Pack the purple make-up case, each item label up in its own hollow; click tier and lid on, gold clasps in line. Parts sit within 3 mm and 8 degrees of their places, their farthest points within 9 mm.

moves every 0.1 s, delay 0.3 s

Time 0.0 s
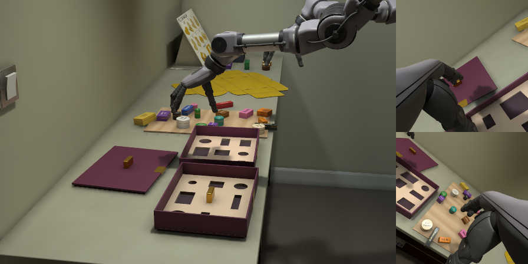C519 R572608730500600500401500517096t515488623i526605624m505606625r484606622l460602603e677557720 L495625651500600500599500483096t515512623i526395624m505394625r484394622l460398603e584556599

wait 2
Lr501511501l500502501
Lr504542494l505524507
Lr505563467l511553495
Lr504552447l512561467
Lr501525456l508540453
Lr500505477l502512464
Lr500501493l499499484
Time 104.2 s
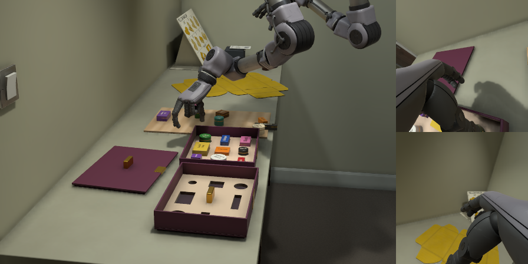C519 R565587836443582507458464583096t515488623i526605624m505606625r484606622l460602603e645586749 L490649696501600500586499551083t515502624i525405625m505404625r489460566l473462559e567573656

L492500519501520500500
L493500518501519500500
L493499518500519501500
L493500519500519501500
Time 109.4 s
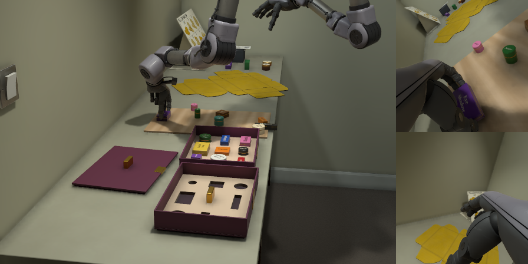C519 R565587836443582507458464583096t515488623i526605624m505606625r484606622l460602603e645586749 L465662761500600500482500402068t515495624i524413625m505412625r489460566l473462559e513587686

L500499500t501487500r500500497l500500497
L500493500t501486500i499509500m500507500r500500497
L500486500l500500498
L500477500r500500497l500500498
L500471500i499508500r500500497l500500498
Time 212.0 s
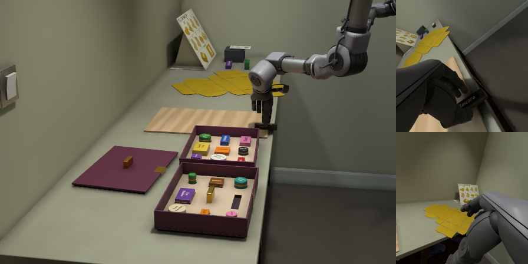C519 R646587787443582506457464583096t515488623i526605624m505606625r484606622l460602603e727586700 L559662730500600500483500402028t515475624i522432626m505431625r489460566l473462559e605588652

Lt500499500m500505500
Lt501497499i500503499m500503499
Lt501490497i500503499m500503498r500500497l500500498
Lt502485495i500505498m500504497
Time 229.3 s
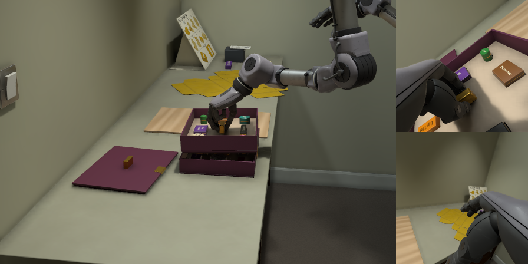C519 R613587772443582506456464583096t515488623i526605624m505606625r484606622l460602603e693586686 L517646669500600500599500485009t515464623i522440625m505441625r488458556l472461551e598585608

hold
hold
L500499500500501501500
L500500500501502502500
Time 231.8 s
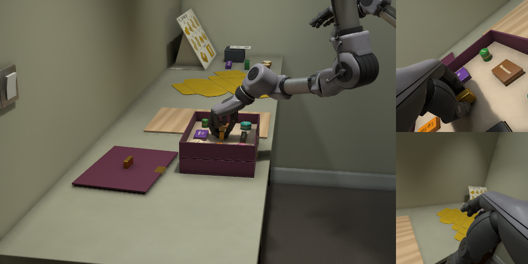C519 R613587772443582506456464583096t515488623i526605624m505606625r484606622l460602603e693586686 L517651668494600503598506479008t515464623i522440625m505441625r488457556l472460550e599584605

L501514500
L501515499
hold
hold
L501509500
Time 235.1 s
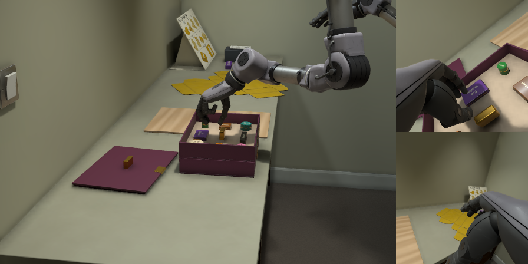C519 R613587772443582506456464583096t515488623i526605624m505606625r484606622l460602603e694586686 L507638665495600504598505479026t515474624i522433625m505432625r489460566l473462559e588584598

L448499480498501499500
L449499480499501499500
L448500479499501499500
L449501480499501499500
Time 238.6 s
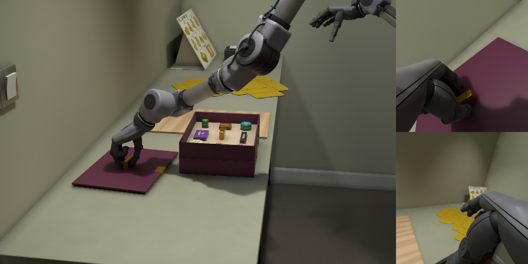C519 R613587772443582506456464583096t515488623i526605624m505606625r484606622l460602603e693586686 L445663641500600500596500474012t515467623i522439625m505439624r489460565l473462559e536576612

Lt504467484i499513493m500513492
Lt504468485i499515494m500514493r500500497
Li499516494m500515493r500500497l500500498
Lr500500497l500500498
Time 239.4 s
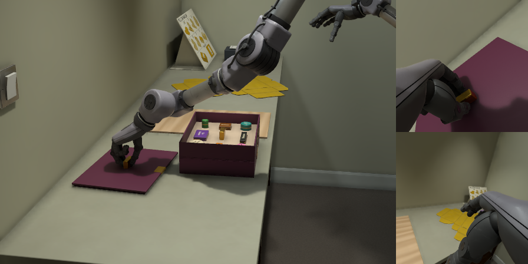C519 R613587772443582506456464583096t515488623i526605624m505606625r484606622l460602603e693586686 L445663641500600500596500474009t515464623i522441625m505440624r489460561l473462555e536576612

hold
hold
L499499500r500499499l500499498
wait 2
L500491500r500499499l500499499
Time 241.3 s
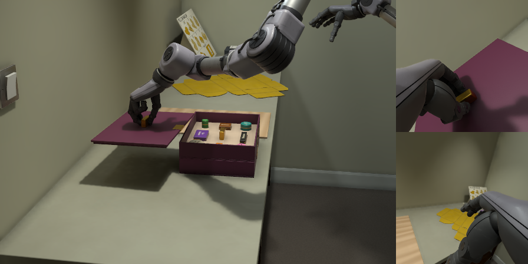C519 R613587772443582506456464583096t515488623i526605624m505606625r484606622l460602603e694586686 L461633647500600500597500476009t515464623i522440625m505440624r488457556l472460550e541568585

L545500518
L545499518500498500500
L545499518
L544500517500498499500
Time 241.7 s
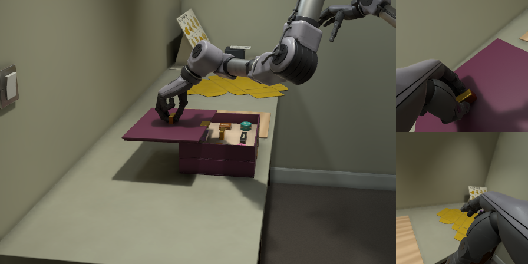C519 R613587772443582506456464583096t515488623i526605624m505606625r484606622l460602603e693586686 L481633655500600499598500479009t515464623i522440625m505440624r488457556l472460550e555575586

L543500516500498499500
L540500516
L534501514501499500500
L528501512501499500500
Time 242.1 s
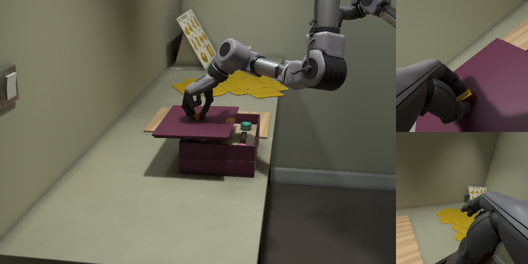C519 R613587772443582506456464583096t515488623i526605624m505606625r484606622l460602603e693586686 L500633662500600499598500482009t515464623i522440625m505440624r488457556l472460550e576583595

L520503508500499500500
L513503505
L506503502
L501503500
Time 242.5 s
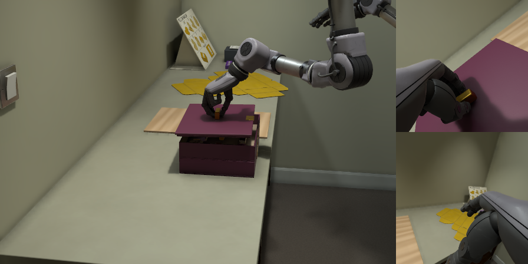C519 R613587772443582506456464583096t515488623i526605624m505606625r484606622l460602603e693586686 L514633667500600500599500484009t515464623i522440625m505441624r488457556l472460550e595585605

hold
hold
hold
L500501501
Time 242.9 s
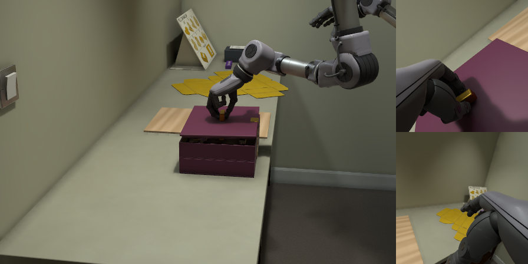C519 R613587772443582506456464583096t515488623i526605624m505606625r484606622l460602603e693586686 L517635668500600499599500484009t515464623i522440625m505441624r488457556l472460550e599585607

L501504501501501501500
L501505500
L501504499501501501500
L500503500501501501500
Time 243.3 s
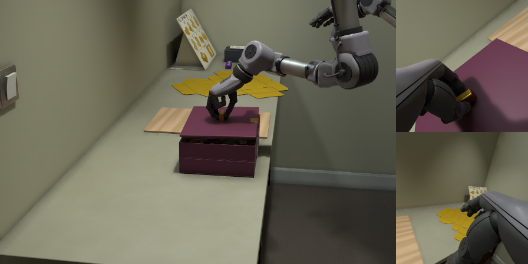C519 R613587772443582506456464583096t515488623i526605624m505606625r484606622l460602603e693586686 L517636668500600500599500484009t515464623i522440625m505441624r488457556l472460550e599585607

L500503500
L500502500
L499502500
L500503500
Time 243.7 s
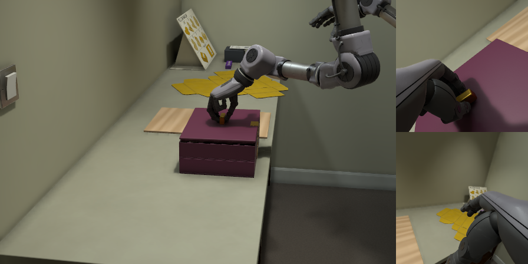C519 R613587772443582506456464583096t515488623i526605624m505606625r484606622l460602603e693586686 L517638668498600501598502482009t515464623i522440625m505441624r488457556l472460550e600584606

L500502500
hold
hold
hold
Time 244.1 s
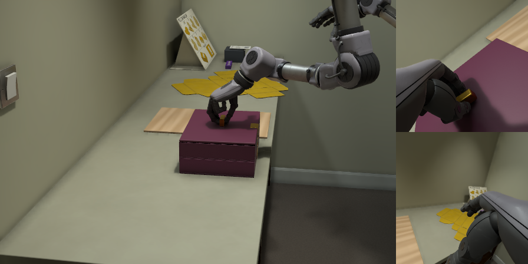C519 R613587772443582506456464583096t515488623i526605624m505606625r484606622l460602603e693586686 L517640668498600501598502482009t515464623i522440625m505441624r488457556l472460550e600584606

L500502501
L500504501
L500506500
L500509500
L500511500
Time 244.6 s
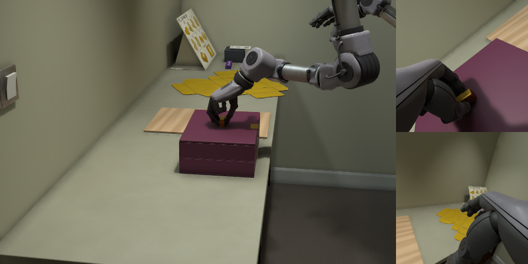C519 R613587772443582506456464583096t515488623i526605624m505606625r484606622l460602603e693586686 L517640668498600501598502482008t515464623i522440625m505441624r488457556l472460550e600584606

L501513500t504469485i499515494
L501515500
L501516500
L501515500
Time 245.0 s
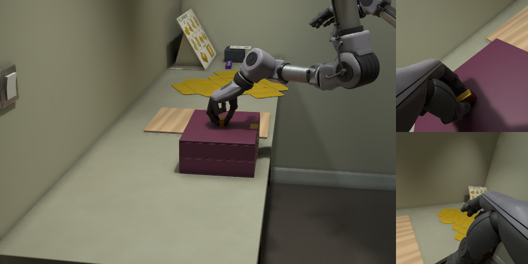C519 R613587772443582506456464583096t515488623i526605624m505606625r484606622l460602603e694586686 L517640668498600502598503482008t515465623i521441624m505442624r488457556l472460550e600584606

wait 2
L501510500
L501506500
L501502500
L501499500
L501498500
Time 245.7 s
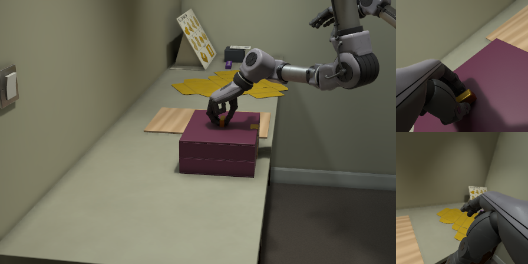C519 R613587772443582506457464583096t515488623i526605624m505606625r484606622l460602603e694586686 L517641668498600502598502482008t515465623i521442624m505442623r488457556l472460550e599585606

L500497501
hold
L500498501
hold
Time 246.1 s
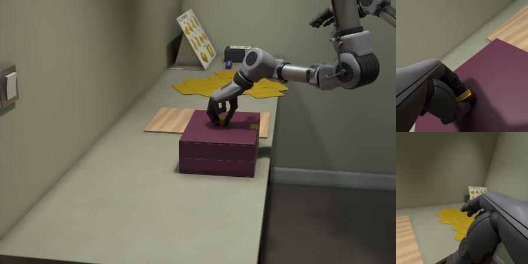C519 R613587772443582506456464583096t515488623i526605624m505606625r484606622l460602603e693586686 L517640668498600501598502482009t515464623i522440625m505441624r488457556l472460550e600585606

hold
L500500500t502484494i499508497m500508496
Lt500501500i500501500m500501500
L500501500i500499500m500499500
Li500499500
Lt500500499i500499500m500499500
L501501500i500499500m500499500
Lt500504500i500495500m500495500
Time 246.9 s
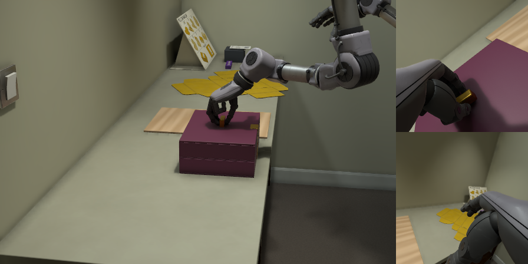C519 R613587772443582506456464583096t515488623i526605624m505606625r484606622l460602603e694586686 L517640668498600501598502482013t515467623i522439625m505439625r488457556l472460550e599584606

Lt500508501i501492500m500492500r500502505l500501504
Lt500507501i501494500m500494500r500501505l500501505
Lt500504501i500498500r500500507l500501505
Lt500502501m500500501r500501506l500501504
Ll500501504
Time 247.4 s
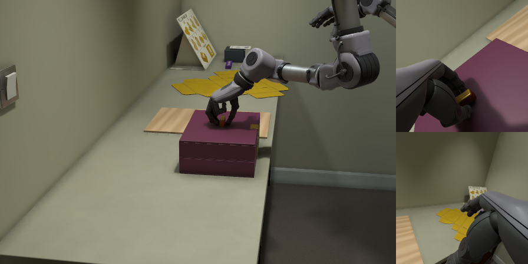C519 R613587772443582506456464583096t515488623i526605624m505606625r484606622l460602603e693586686 L517640668498600501598502482023t515472623i522433625m505433625r488459558l472460552e600584606

L500501500r500501503l500501503
L501502500t500502501l500501502
L501502500
hold
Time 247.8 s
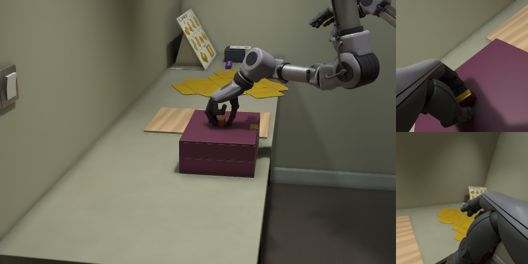C519 R613587772443582506456464583096t515488623i526605624m505606625r484606622l460602603e693586686 L517640668498600501598502482026t515473624i522432625m505432625r489460565l473462558e600584606

hold
L501496500t501503500
L501488499t501504500i500498500m500499499
L500478499t500505500i500495501m500495500
L499471500t500507500i501492500m500492500
L500466500t500509500i501490500m500489500
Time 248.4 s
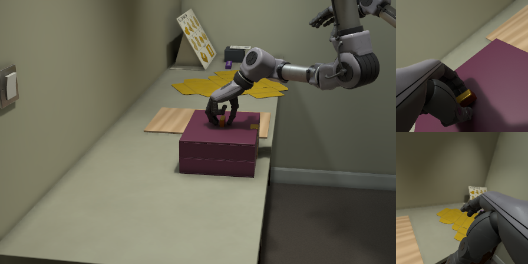C519 R613587772443582506456464583096t515488623i526605624m505606625r484606622l460602603e693586686 L517640668499600501598502482027t515474625i522433625m505432626r489460566l473462559e600584606

L500464500t500510500i501489500m500489500
L500466500t500511500i501489500m500489500
L500472501t500512500i501489500m500489500
L500478501t500512500i501489500m500489500
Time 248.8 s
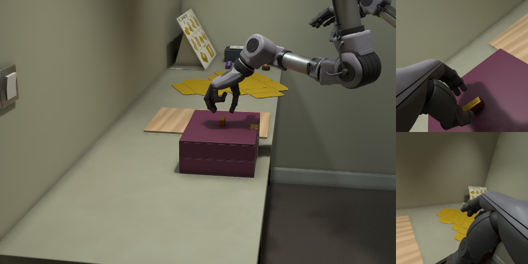C519 R613587772443582506456464583096t515488623i526605624m505606625r484606622l460602603e694586686 L517628668498600502598502482042t515482625i523425625m505425625r489460566l473462559e601584607

L500484500t500512500i501489500m500489500
L500492499t500512500i501489500m500489500
L500498500t500511499i501492500m500489500
Lt500509498i501491499m500490500
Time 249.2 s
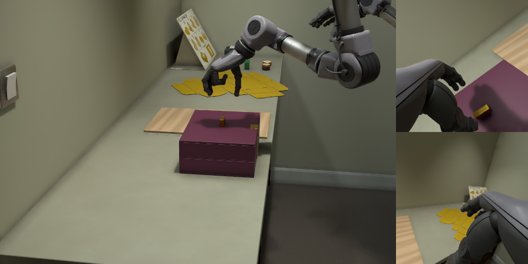C519 R613587772443582506456464583096t515488623i526605624m505606625r484606622l460602603e694586686 L517615668498600502598502482069t515495625i524411625m505411625r489460566l473462559e601585610

Lm500493500
hold
hold
hold
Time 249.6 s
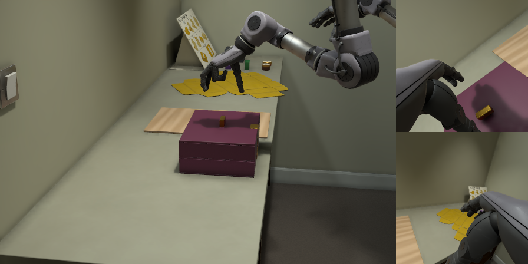C519 R613587772443582506456464583096t515488623i526605624m505606625r484606622l460602603e693586686 L517613668498600501598502482096t515509624i526398625m505397626r489460566l473462559e601585610

hold
hold
hold
hold
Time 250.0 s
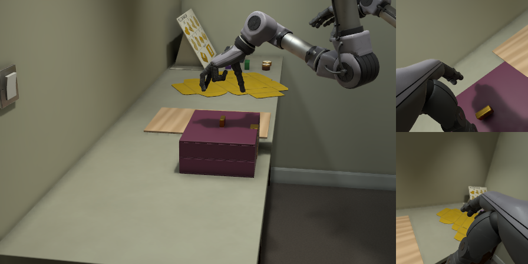C519 R613587772443582506456464583096t515488623i526605624m505606625r484606622l460602603e693586686 L517613668498600501598502482096t515512623i526395624m505394626r489460566l473462559e601585610

hold
hold
hold
hold
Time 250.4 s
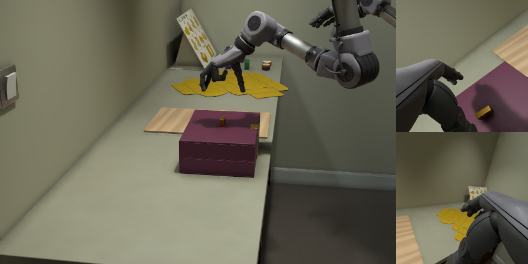C519 R613587772443582506456464583096t515488623i526605624m505606625r484606622l460602603e693586686 L517613668498600501598502482096t515512623i526395624m505394626r489460566l473462559e601585610

done
